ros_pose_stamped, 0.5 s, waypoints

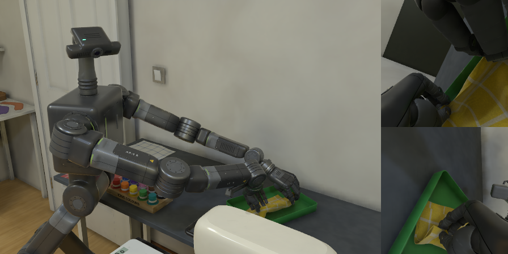R 612 30 45, 45 0 -89, -39 90 -20, 0, tips 16 51 120, 24 58 127, 4 55 127, -14 50 123, -28 49 109. L 745 125 46, 49 8 -87, -63 72 -29, 0, tips 15 -47 122, 23 -55 127, 3 -55 125, -12 -48 122, -28 -50 109. Base. Camera 512 -1208 831, -12 93 -35, 99 13 0
right_pose: {position: {x: 0.6121, y: 0.0300, z: 0.0448}, orientation: {x: -0.220, y: 0.948, z: -0.052, w: 0.224}}
right_gripper: {position: 0.0000}
right_thumb: {thumb_x: 0.0161, thumb_y: 0.0507, thumb_z: 0.1197}
right_index: {index_x: 0.0244, index_y: 0.0577, index_z: 0.1266}
right_middle: {middle_x: 0.0040, middle_y: 0.0548, middle_z: 0.1270}
right_ring: {ring_x: -0.0136, ring_y: 0.0501, ring_z: 0.1231}
right_little: {little_x: -0.0276, little_y: 0.0491, little_z: 0.1094}
left_pose: {position: {x: 0.7448, y: 0.1246, z: 0.0462}, orientation: {x: -0.367, y: 0.894, z: -0.058, w: 0.251}}
left_gripper: {position: 0.0000}
left_thumb: {thumb_x: 0.0154, thumb_y: -0.0468, thumb_z: 0.1216}
left_index: {index_x: 0.0235, index_y: -0.0551, index_z: 0.1268}
left_middle: {middle_x: 0.0034, middle_y: -0.0551, middle_z: 0.1246}
left_ring: {ring_x: -0.0123, ring_y: -0.0481, ring_z: 0.1215}
left_little: {little_x: -0.0276, little_y: -0.0499, little_z: 0.1090}
base: {forward: 0.0000, left: 0.0000, turn_left: 0.000}

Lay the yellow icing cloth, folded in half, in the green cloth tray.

right_pose: {position: {x: 0.6133, y: 0.0290, z: 0.0438}, orientation: {x: -0.220, y: 0.948, z: -0.049, w: 0.227}}
right_thumb: {thumb_x: 0.0191, thumb_y: 0.0710, thumb_z: 0.1079}
right_index: {index_x: 0.0195, index_y: 0.0355, index_z: 0.1168}
right_middle: {middle_x: 0.0049, middle_y: 0.0420, middle_z: 0.1202}
right_ring: {ring_x: -0.0127, ring_y: 0.0476, ring_z: 0.1216}
right_little: {little_x: -0.0276, little_y: 0.0490, little_z: 0.1094}
left_pose: {position: {x: 0.7458, y: 0.1241, z: 0.0438}, orientation: {x: -0.368, y: 0.893, z: -0.059, w: 0.252}}
left_thumb: {thumb_x: 0.0196, thumb_y: -0.0724, thumb_z: 0.1071}
left_index: {index_x: 0.0186, index_y: -0.0316, index_z: 0.1159}
left_middle: {middle_x: 0.0043, middle_y: -0.0471, middle_z: 0.1205}
left_ring: {ring_x: -0.0123, ring_y: -0.0485, ring_z: 0.1216}
left_little: {little_x: -0.0275, little_y: -0.0503, little_z: 0.1090}
base: {forward: 0.0000, left: -0.0001, turn_left: 0.000}
